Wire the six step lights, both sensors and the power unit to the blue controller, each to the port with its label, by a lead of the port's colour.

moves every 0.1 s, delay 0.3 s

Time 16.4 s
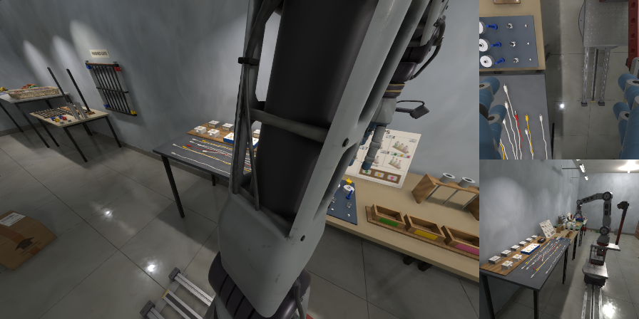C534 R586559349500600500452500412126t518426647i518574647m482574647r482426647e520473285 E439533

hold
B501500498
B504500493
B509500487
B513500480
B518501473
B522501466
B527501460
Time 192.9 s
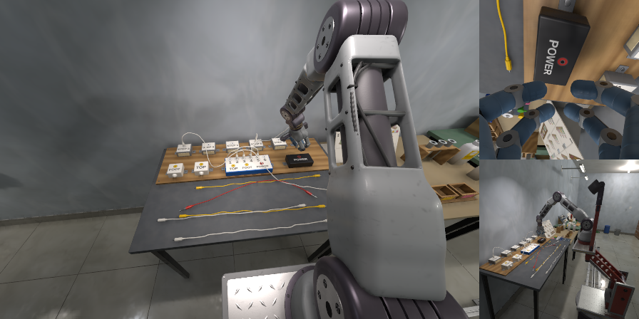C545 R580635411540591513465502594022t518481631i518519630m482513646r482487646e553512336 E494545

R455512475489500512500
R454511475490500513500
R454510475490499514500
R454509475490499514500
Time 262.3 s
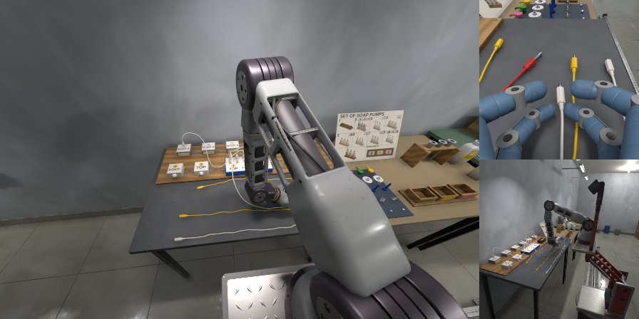C545 R571660346585550516518500402022t518481631i518519630m482513647r482487646e516535343 E494545

R504504500500498500500
R507508500500496500500
R508510500500496500500
R506511499
R504511500500499500500
R502509500
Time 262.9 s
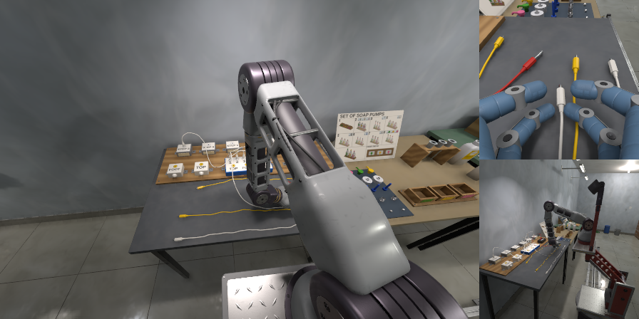C545 R573663346584550520522500403022t518481631i518519630m482513647r482487646e518538345 E494545

R502505500
R503502501
hold
hold
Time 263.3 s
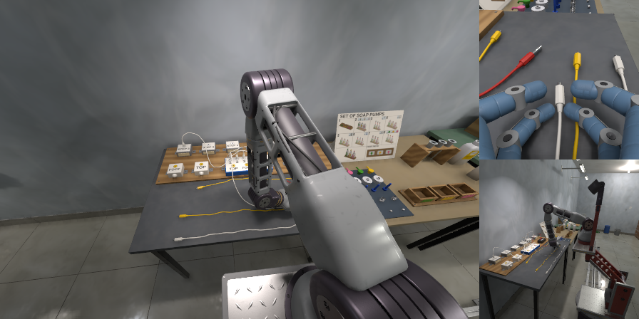C545 R575667346584550520523500403022t518481631i518519630m482513647r482487646e518542347 E494545

Rm500501500
hold
Rm500496500r500506500
Rm500495500r500511500
Rm500495500r500510501
Rm500493500r500511500
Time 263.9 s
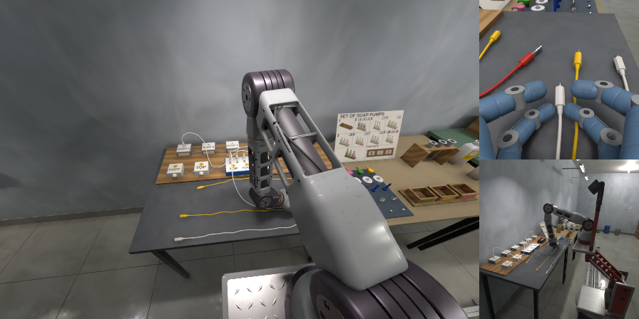C545 R575667346584550520523500403022t518481631i518519630m482513646r482487646e519542347 E494545

Rm500490498r500510498
Rm500486496r500508496
Rm500483493r500502496
Rm500482491r500496498
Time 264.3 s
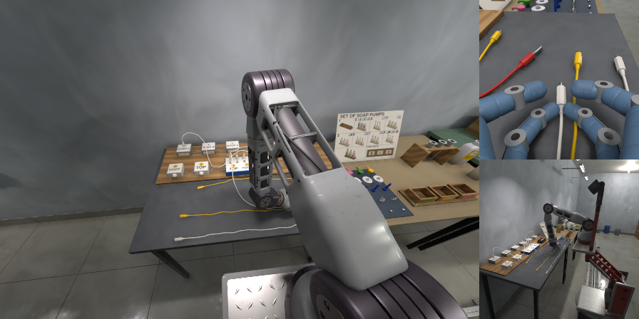C545 R575666346584550520523500403023t518481631i518519630m482512648r482493649e519542347 E494545

Rm500484492r500494498
Rm500487493r500497497
Rm500492494r500504496
Rm500498496r500512495
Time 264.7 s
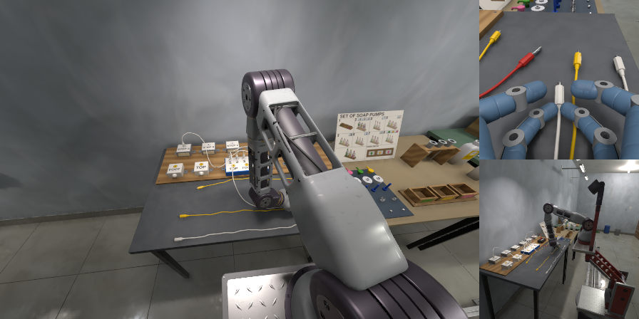C545 R575667346584550520523500403022t518481631i518519630m482506646r482488648e519542347 E494545

Rm500505499
hold
Rm500500501r500505499
Rm500483490r500517491
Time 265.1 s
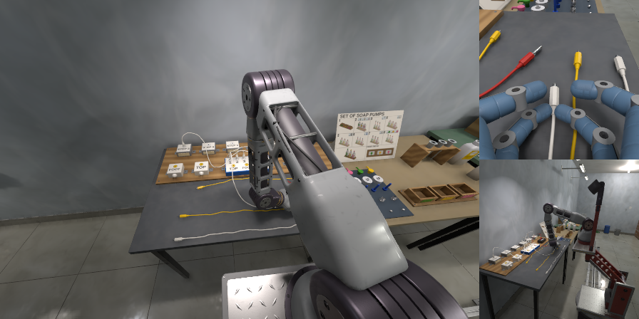C545 R575667346584550520523500403022t518481631i518519630m482503643r482486646e519542347 E494545

Rr500520489
hold
hold
hold
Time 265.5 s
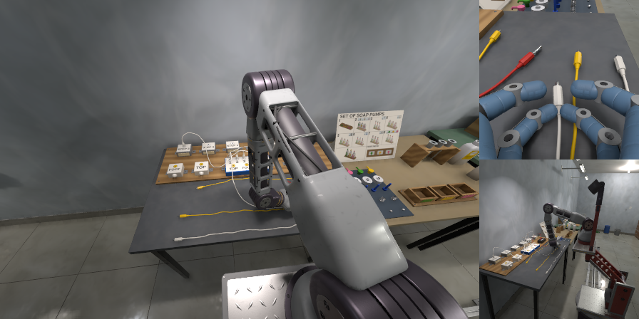C545 R575667346584550520523500403023t518481631i518519630m482507644r482490645e519542347 E494545

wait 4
R500494500
R500487500
R500479500
R500475500
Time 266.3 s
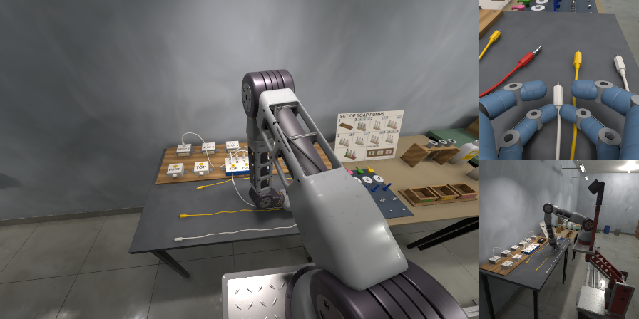C545 R575666346584550520523500403023t518481631i518519630m482507644r482490645e519541347 E494545

R500477500
R500484500
R500492500
hold
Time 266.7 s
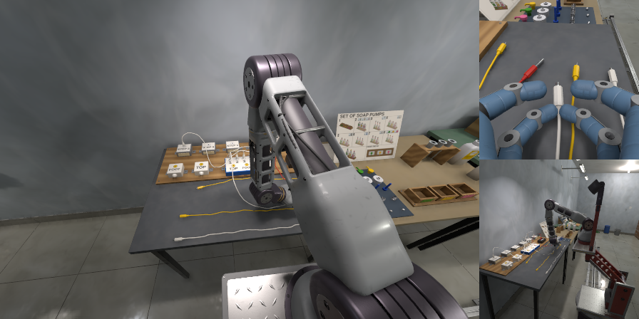C545 R575656346584550520524500403023t518481631i518519630m482507644r482490645e520531343 E494545

hold
R502496509504502502500
R503492518507504505500
R506487526510505507500
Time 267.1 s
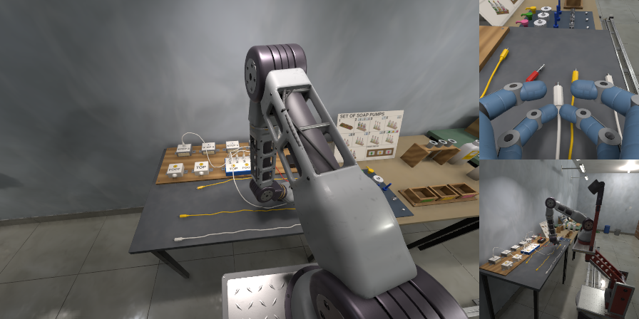C545 R575654346584550520523500403023t518481631i518519630m482507644r482490645e521529342 E494545

R507483532513506509500
R509481535514507510500
R510479535514507509500
R512477535514506508500
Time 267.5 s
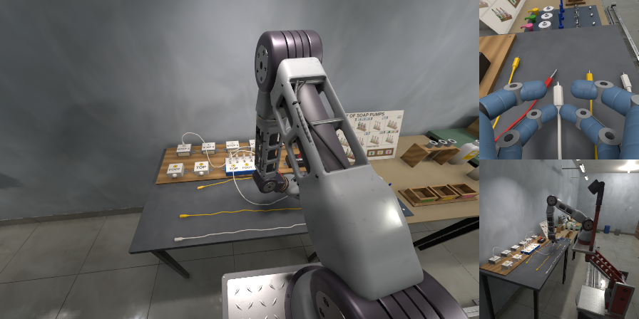C545 R577649357580555522515516403023t518481631i518519630m482507644r482490645e528520339 E494545

R513475535515506508500
R515474536515506509500
R515472537515505509500
R517471537515504508500
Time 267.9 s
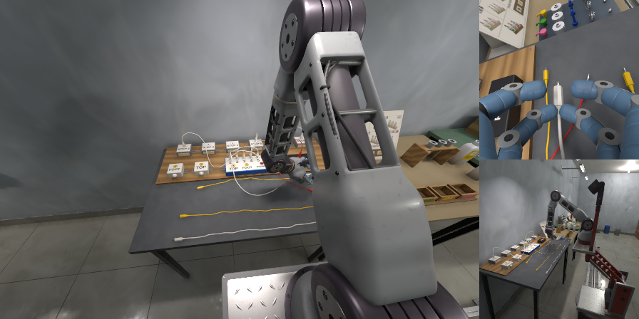C545 R582640372575561526502538408023t518481631i518519630m482507644r482490645e538510334 E494545

R518470538515504508500
R518470539515504508500
R518470540515504508500
R518472541515503509500
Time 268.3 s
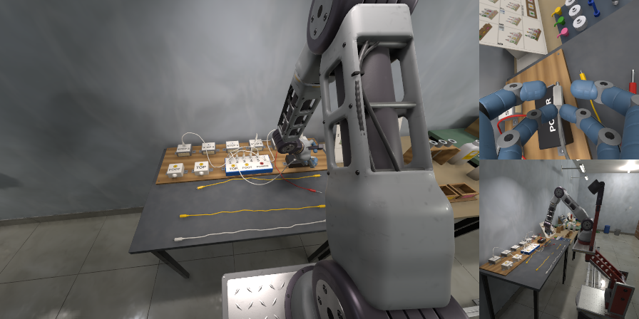C545 R589627389569563535489557419023t518481631i518519630m482507644r482490645e547502328 E494545

R518474543515502509500
R516479546514500509500
R513484548513499509500
R510488549512499510500
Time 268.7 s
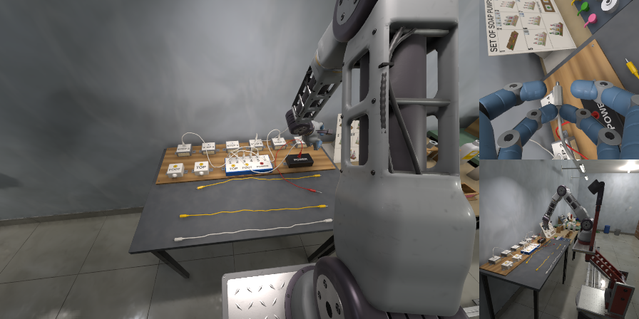C545 R597615408563563545476571434023t518481631i518519630m482507644r482490645e554498324 E494545

R505491550512497511500
R495494548511495513500
R483497543509493514500
R470502535506491514500
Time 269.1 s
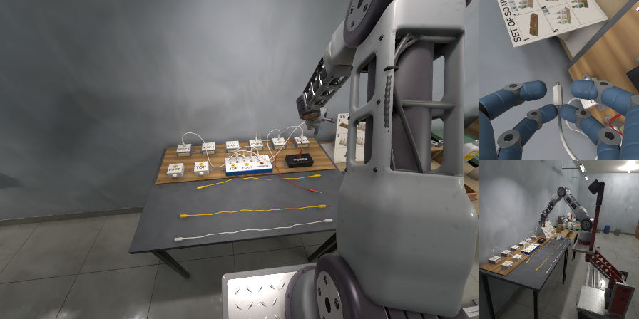C545 R600609429552563558466578447023t518481631i518519630m482507644r482490645e559502327 E494545

R459507526503489514500
R452510517500489514500
R449511510498489514500
R448510505497490514500
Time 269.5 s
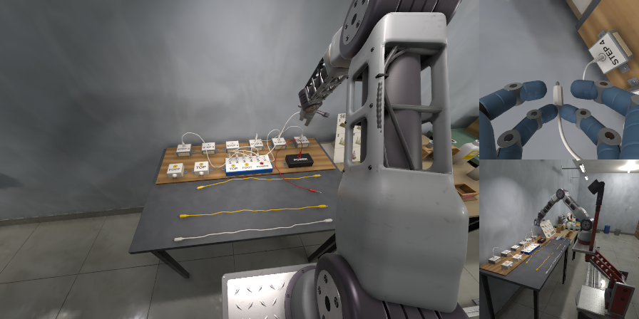C545 R588609445531566569456574449023t518481631i518519630m482507644r482490645e560506331 E494545

R448510503496490513500
R449510500495490513500
R449510497494490513500
R449510494493490512500
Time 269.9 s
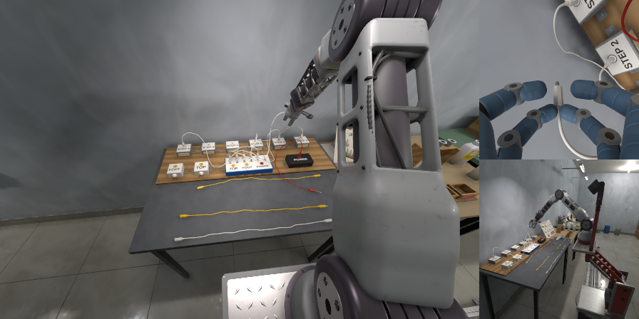C545 R565614448507572569451562439023t518481631i518519630m482507643r482490645e556508333 E494545

R449510492492490512500
R450509490491490512500
R451510489490490512500
R451511489489490512500
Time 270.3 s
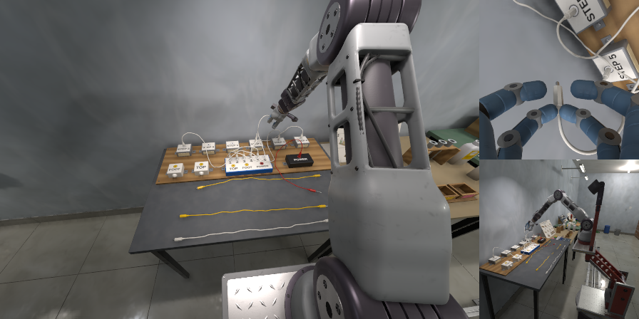C545 R542619445483578560450546427023t518481631i518519630m482507643r482490645e551510334 E494545

R453512489488490511500
R454513491488491510500
R456517496488491509500
R460522506489491508500
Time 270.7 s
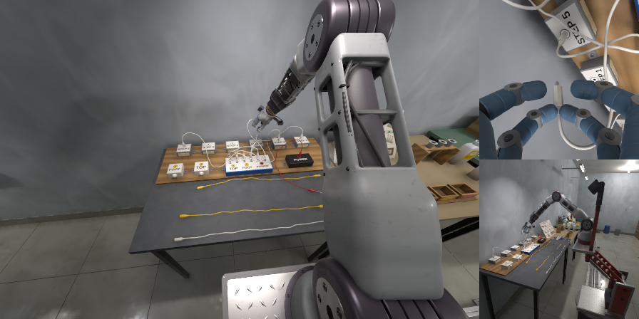C545 R520623439462582543456525414023t518481631i518519630m482507643r482490645e547514338 E494545

R464528514490491507500
R470534516492493506500
R476536514494495504500
R484531509496497502500
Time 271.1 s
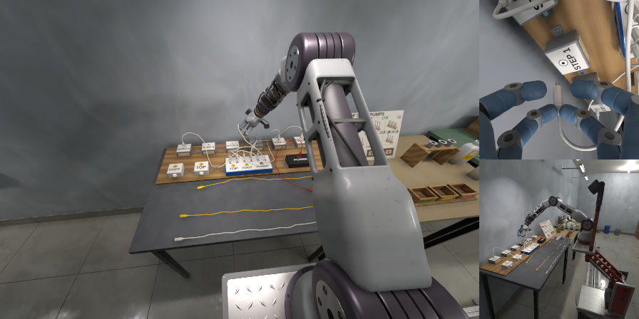C545 R502633440448582523466505406023t518481631i518519630m482507643r482490645e542530347 E494545

R490523505
R495512502
hold
R500500500
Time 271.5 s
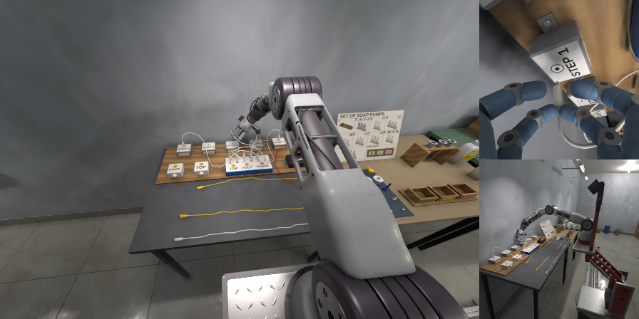C545 R494646444444582514471497404023t518481631i518519630m482507643r482490645e538549353 E494545

hold
hold
hold
hold
